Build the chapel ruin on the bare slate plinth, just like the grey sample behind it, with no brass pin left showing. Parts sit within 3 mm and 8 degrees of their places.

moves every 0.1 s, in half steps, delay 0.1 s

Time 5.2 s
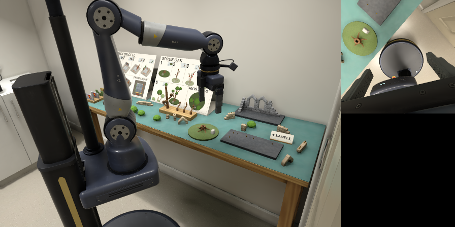C526 R532592450501600500538499407110e453507438

hold
B501498505
B505493519
R501500498 B510487536
B514482551
B517479559
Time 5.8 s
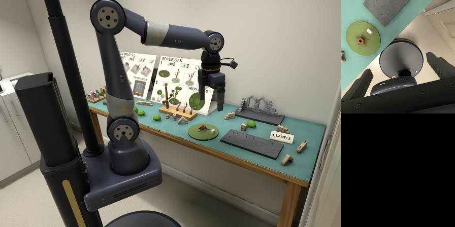C526 R534592455501600500545499410110e456507437

B518478561
B516479557
B512484546
B508489531
hold
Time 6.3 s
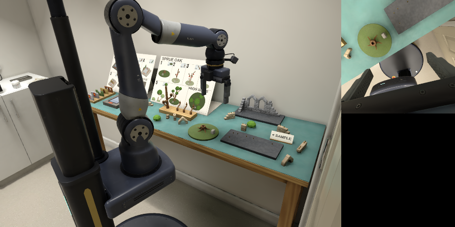C526 R540592469501600500562500421110e466507435

hold
hold
hold
R498500501500500500460
R488498516500504500460
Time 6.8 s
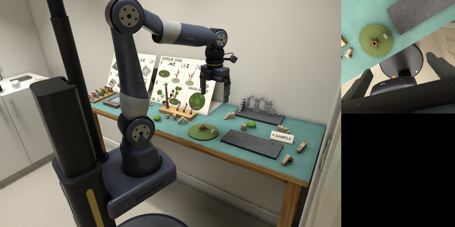C526 R540592470501600500562499422110e468507435

R472498535500510500460
R454498557500516500460
R440498577500520500460
R429498589500524500460
R426500594501526502460
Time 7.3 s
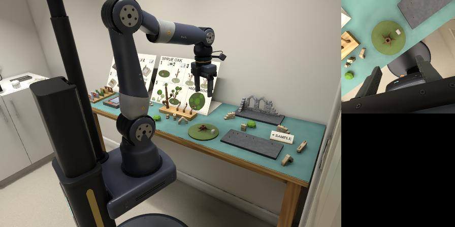C526 R528591484501600499551499414066e466507435

R426502594503526500500
R426504594503524500500
R424506596501524502500
R424508596501526502500
R424510596501526502500
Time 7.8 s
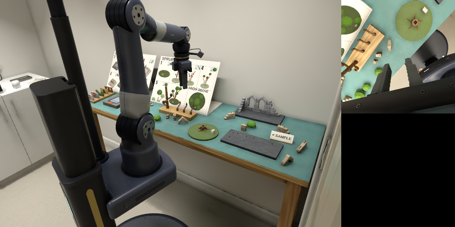C526 R508593510501600500530499404031e468507440

R424512596501526502500
R426514594501526502500
R426516594503526500500
R427518593503526500500
R426522594501526502500
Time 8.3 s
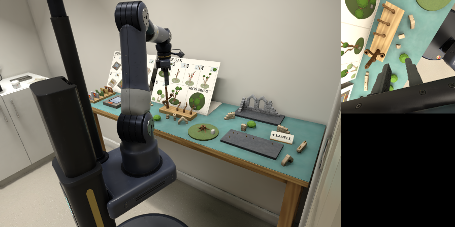C526 R488596537501600500506500400031e469511457

R426526594501524502500
R429530592503524500500
R429536592503524500500
R430540590501524502500
R434548585501524502500
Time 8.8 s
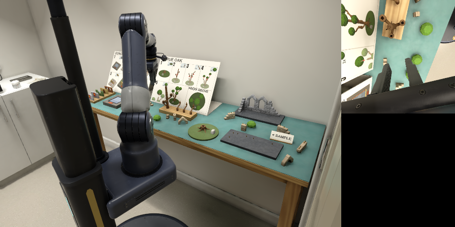C526 R468604562501600500483500402031e465520480

R435558581501522502500
R443570574503520500500
R447584567503518500500
R461592550501514502500
R477592531501510502500
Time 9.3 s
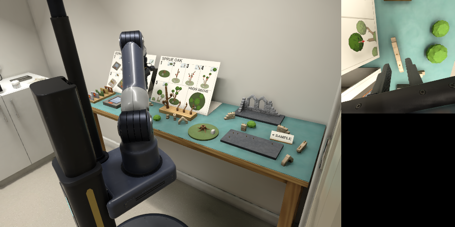C526 R452623583501600500464500407031e458538501

R491574514
R498548504
R500524500
hold
hold
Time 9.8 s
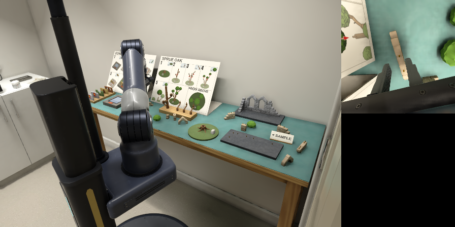C526 R450637586500600500461501408031e457547508

hold
hold
hold
R502496496
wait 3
R499500496
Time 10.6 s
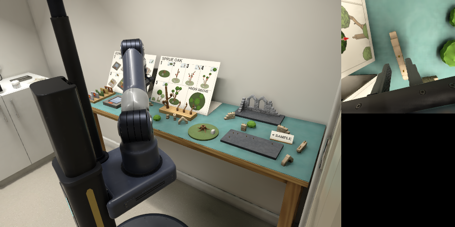C526 R450637586500600501461501408031e457547508

R501502492500502500500
R499504490
R501506492
R500508494
R500508497
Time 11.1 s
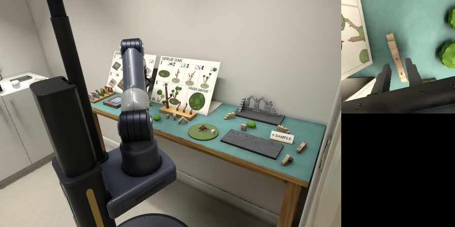C526 R450639585500600500461501408031e457546507

R500510497
R500510497
R500510497
R502510499
R502510499
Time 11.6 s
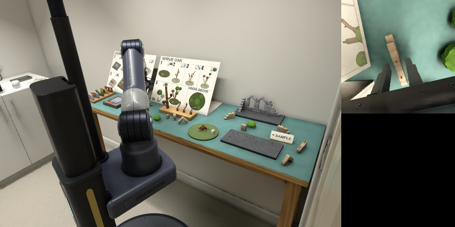C526 R450642584500600500461501408031e456547508

R500508500
R499508498
R500508497
hold
hold
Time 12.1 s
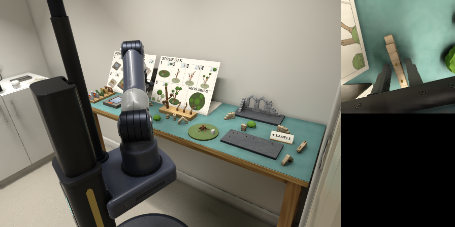C526 R450645585500600501461501408031e456548509

R500498497500500500469
hold
hold
hold
hold
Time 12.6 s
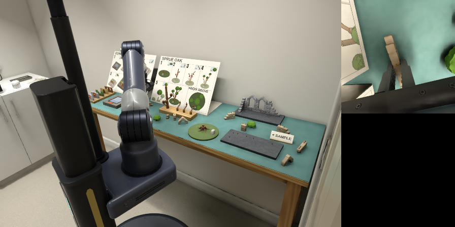C526 R450645584500600500461500408014e456548509

hold
R500476500
R500450500
R500418497
R503398495
R512386489500494500500
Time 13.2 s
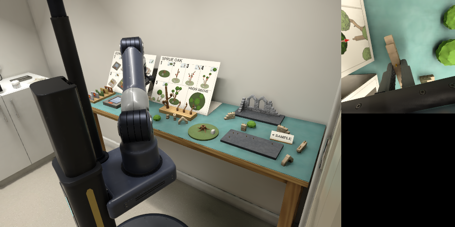C526 R450632584500600501461501408013e457544506

R524384479500486500500
R542394463500476500500
R557412450499468498500
R568430441499460498500
R575444434500456500500
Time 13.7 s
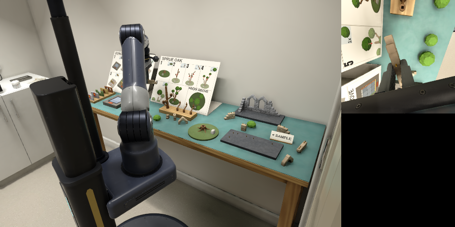C526 R461605575501600501480501402013e461531494

R581458429500454500500
R582468430499452498500
R585476428499452498500
R585484428499452498500
R586490425500450500500
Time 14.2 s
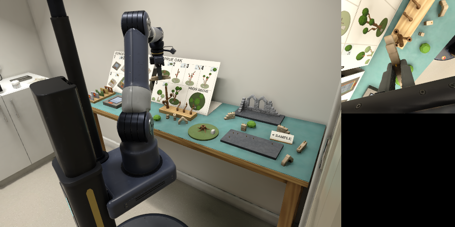C526 R483596556501600501524501403013e469518477

R584496426498450501500
R585500428499450498500
R585504428499450498500
R583506427499452498500
R584508426500452500500
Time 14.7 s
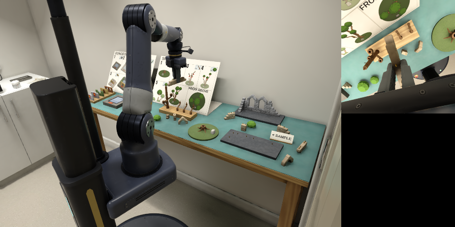C526 R506596536500600501566500425013e474513463

R584512426500452500500
R585514428499452498500
R585518428499450498500
R585520428499450498500
R584522429499450498500
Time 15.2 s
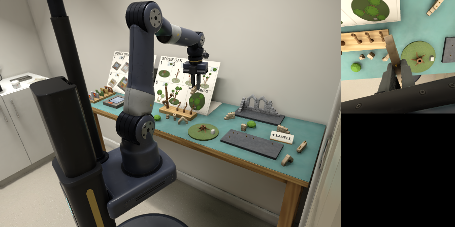C526 R528600516500600501592500462013e479511455

R582524430499452498500
R582526430500452500500
R583528427500452500500
R582530430500452497500
R582532430500452497500
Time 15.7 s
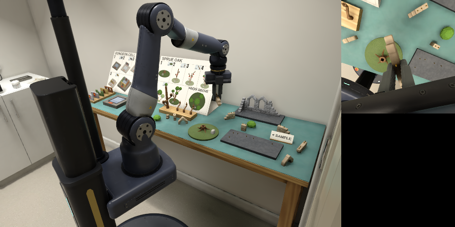C526 R551607497500600500600500506013e488513452

R582534430499452498500
R582538430499452498500
R581542432500454500500
R579544433500454500500
R576548435499456498500
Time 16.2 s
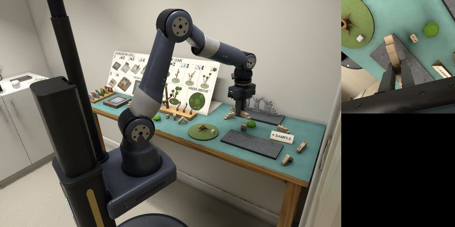C526 R573618478500600500587500549013e503518450

R575554437499456498500
R569558442500460497500
R556558451500466497500
R536552468499478498500
R518540484500490500500
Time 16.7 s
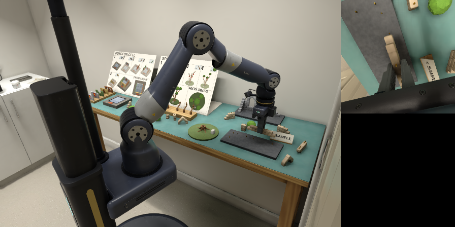C526 R590633463501600500564500577013e520528447

R506520495500496500500
hold
R498500501
hold
hold
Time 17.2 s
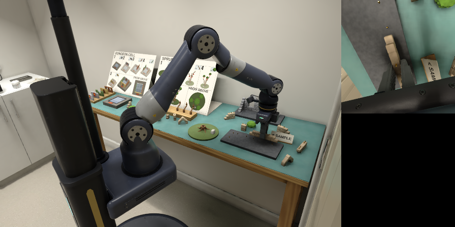C526 R592637461500600500562500578013e524531447

R497502500
R498506501502500499500
R498510501
R497510500
R497510500
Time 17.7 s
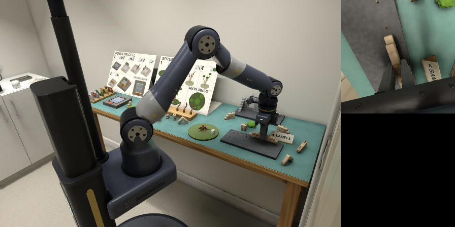C526 R592639462501600500562499578013e524532447

R499508498
R499510498
R499510498
R498508501
hold
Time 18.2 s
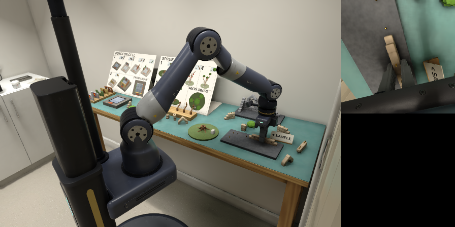C526 R592642462501600500562499578013e525533447

hold
R499498498
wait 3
R500498500500500500517
hold
hold
R497500500
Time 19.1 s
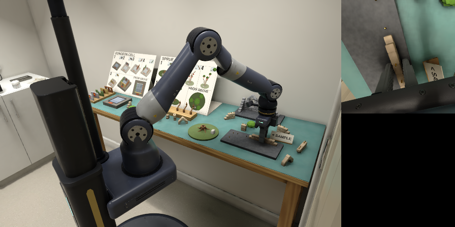C526 R592642462501600500562499578025e526533447

R497498500
R497482500
R500462500500502500500
R512444495500518500500
R525438489500538500500
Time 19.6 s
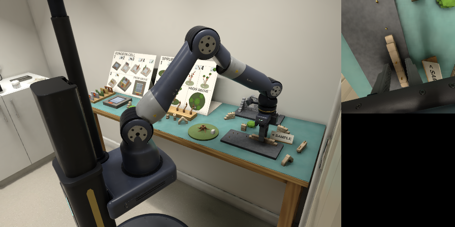C526 R592638462501600500563499578030e524532447

R539448481500558500500
R551462476500576500500
R556478472500584500500
R557488474500586500500
R558498473500586500500
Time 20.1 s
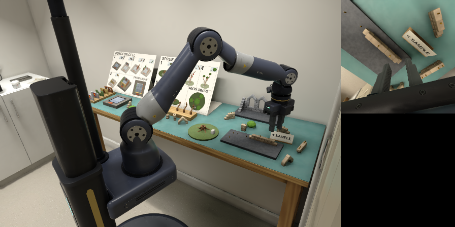C526 R603626457501600500595499531030e527534444

R557506474500586500500
R558514473500586500500
R557520474500584497500
R550532478500576497500
R539540481500564500500
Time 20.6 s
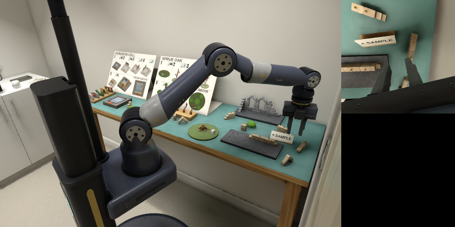C526 R619628449501600500588499453030e538547441

R526544488500542500500
R513536494500520497500
R503518497
R499506498500502500500
hold
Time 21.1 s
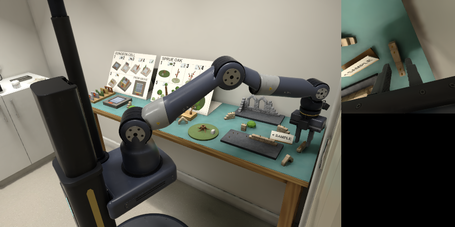C526 R626638447501600500567499426030e544557440

hold
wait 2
R497498500
R496498501
hold
hold
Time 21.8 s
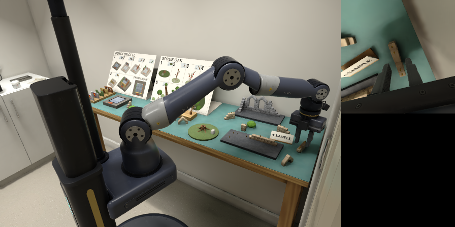C526 R626638447501600500567499426030e544557440

hold
R500498500
R503500503500498500500
R505502506
R505502506500498500500
R504504505
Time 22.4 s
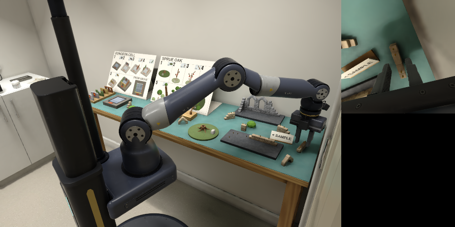C526 R627639448501600500567499426030e545558441

R501508502500498500500
R500510500
R500510500
R497510500
R497510500
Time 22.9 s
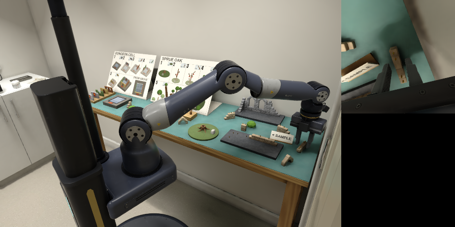C526 R628641448501600500568499427030e546561441

R497508500
R499508498
R499508498
R499506498
hold
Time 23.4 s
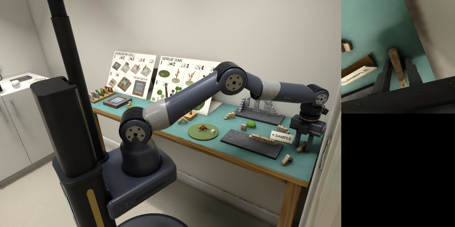C526 R628644448501600500568499427030e547562441

R497498500
R497498500500500500470
hold
hold
hold
hold
